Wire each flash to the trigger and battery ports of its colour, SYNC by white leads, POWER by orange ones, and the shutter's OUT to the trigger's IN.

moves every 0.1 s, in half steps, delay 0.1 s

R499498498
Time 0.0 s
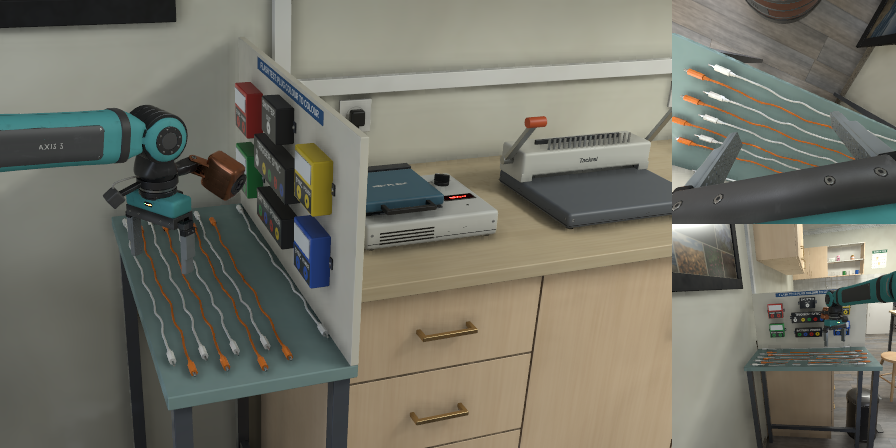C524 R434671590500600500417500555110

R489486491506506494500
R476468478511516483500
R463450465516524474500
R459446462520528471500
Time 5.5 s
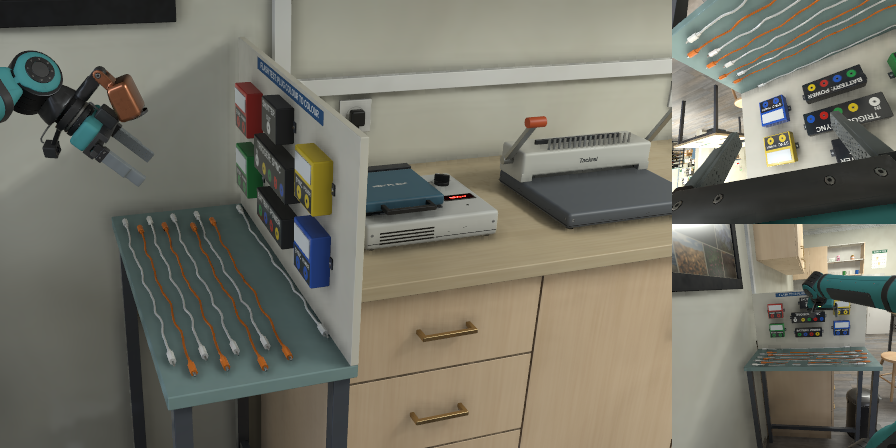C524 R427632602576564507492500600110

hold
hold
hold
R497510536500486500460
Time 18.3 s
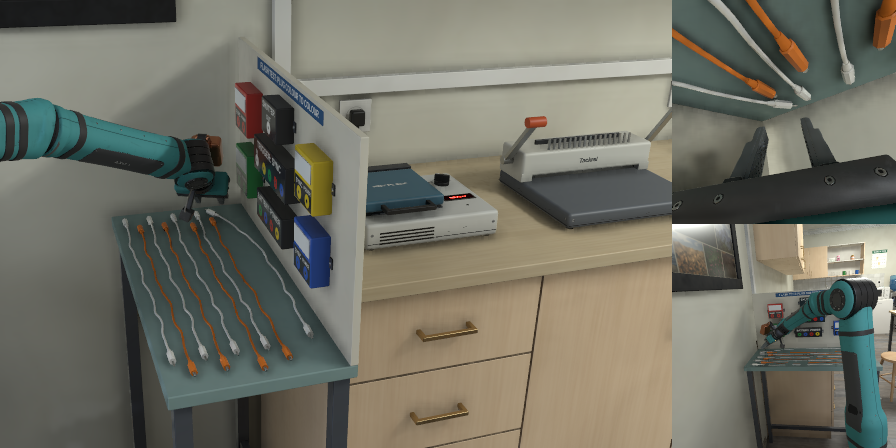C524 R439692713504564576400500506042

R500538526
R499532510
R500518500
R500506498
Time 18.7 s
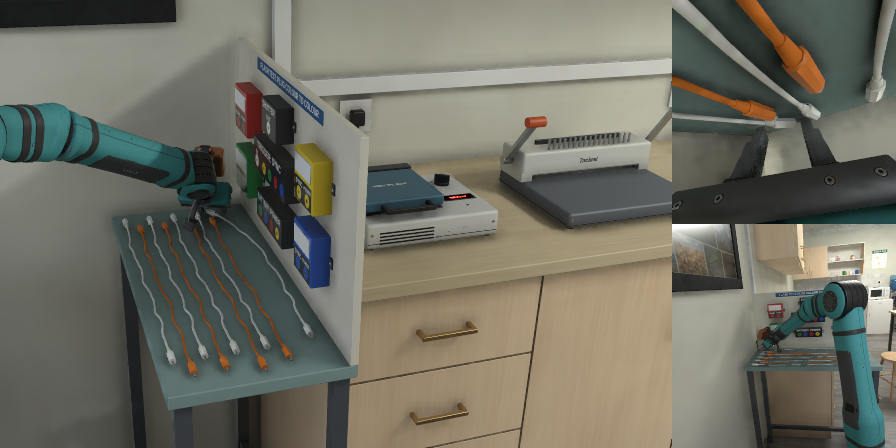C524 R439699716504564576400500506042

hold
hold
R498498498500500500460
R498498498500500500460
R500498498500500500460
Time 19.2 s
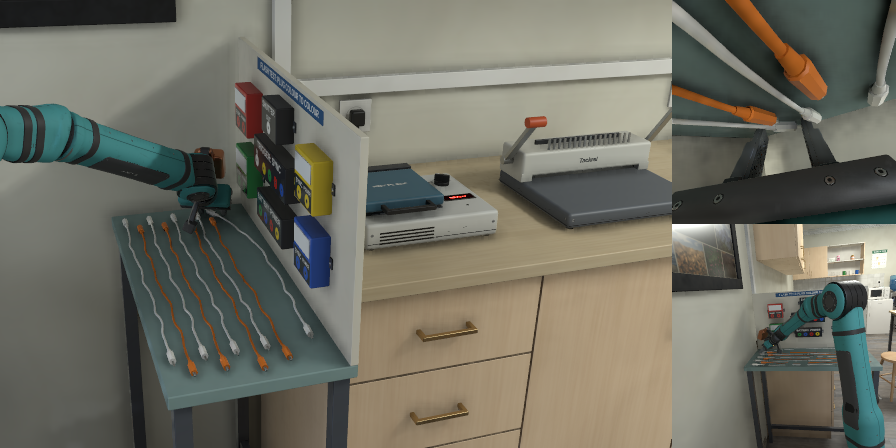C524 R439699716504564577400500506030

R500498498
hold
hold
hold
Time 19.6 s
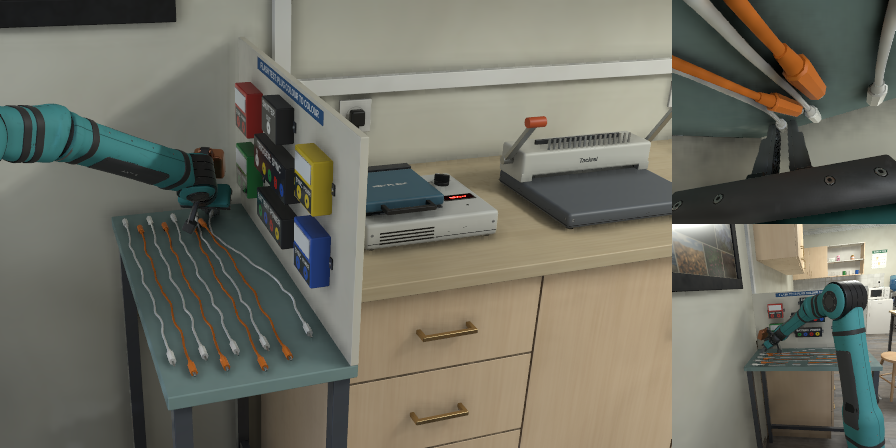C524 R439699716504564577400500506011

hold
R500496498500500500525
hold
R500494494
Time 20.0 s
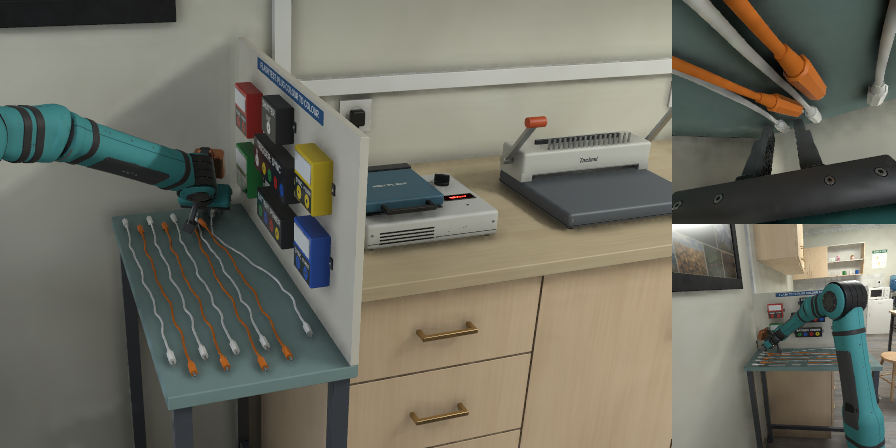C524 R439698716504564577400500506036

R498494492
R498496492
hold
R500498498
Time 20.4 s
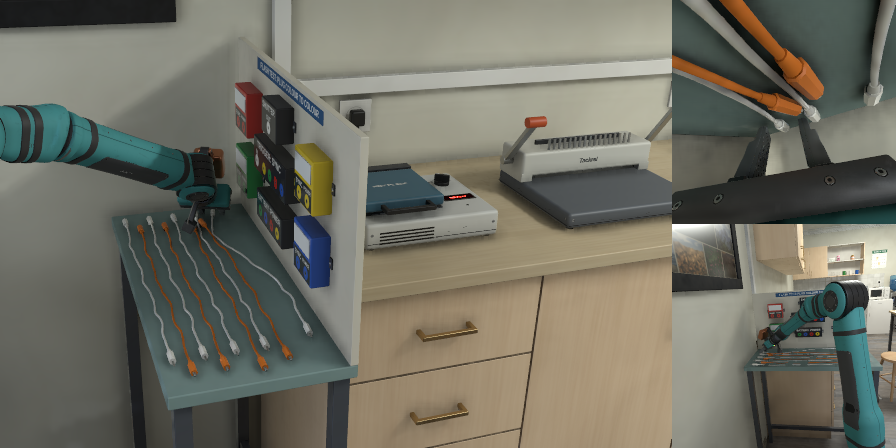C524 R439698715504564577400500506036

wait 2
R498498496500486500500
R498498494500476500500
R500500494500478500500
hold
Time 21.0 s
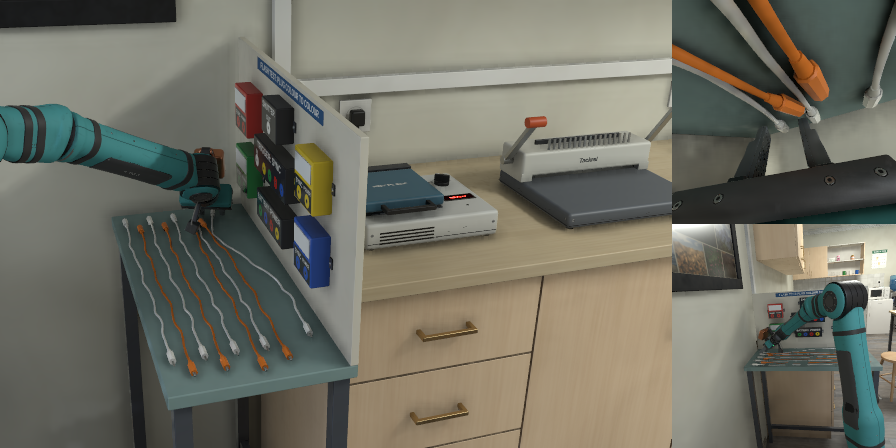C524 R439698715497564577400500496036

R498500498
hold
hold
R500498500500500500464
hold
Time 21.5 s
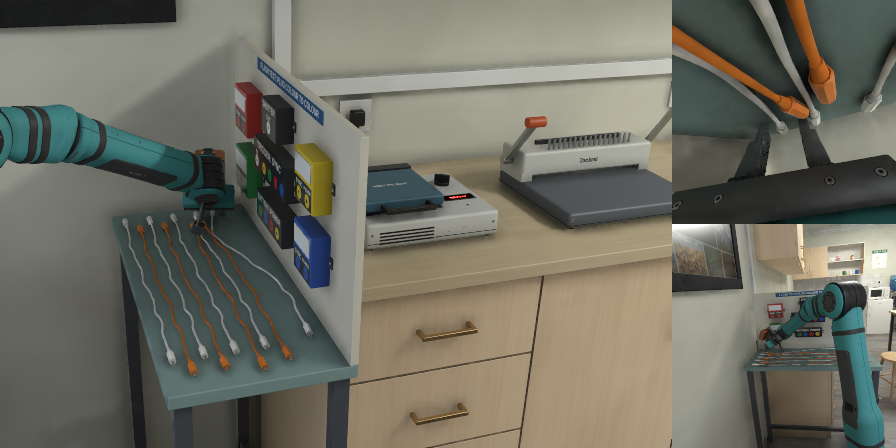C524 R439699715495564576400500494036

hold
hold
hold
hold
R501468484
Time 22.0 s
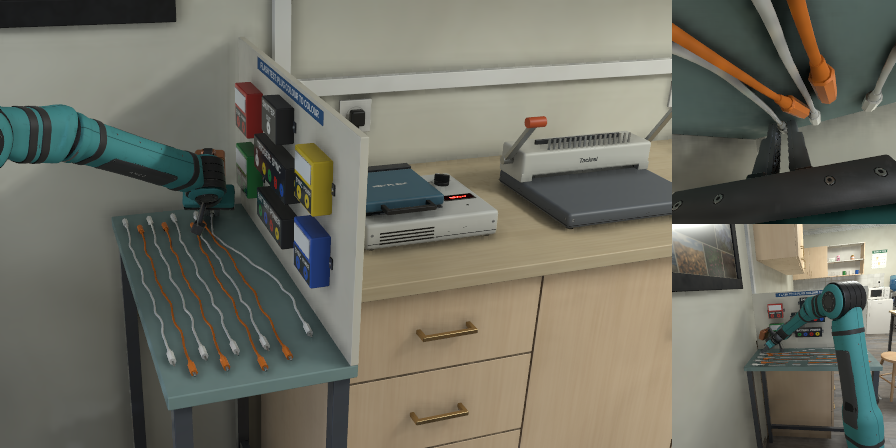C524 R439699715495564576400500494010

R500438464
R500416436500506500500
R497416416500512500500
R493418406500522500500
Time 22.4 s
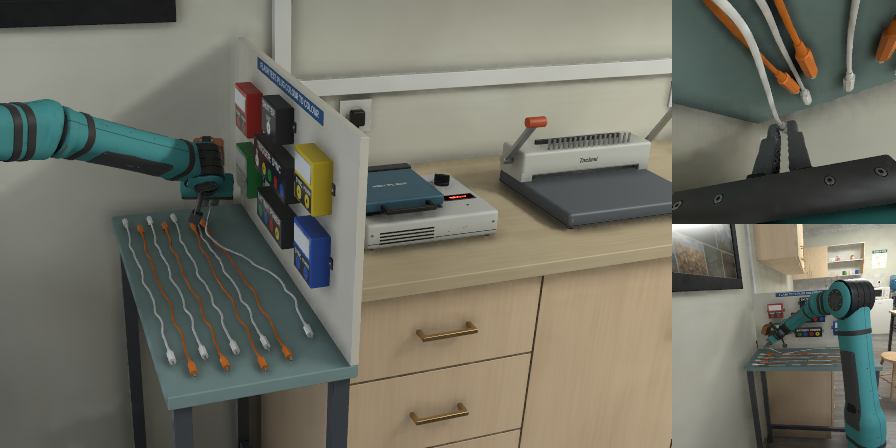C524 R439686705498564577400500497010

R489418402500530500500
R485420402500536500500
R484422403500536498500
R486422401500536498500
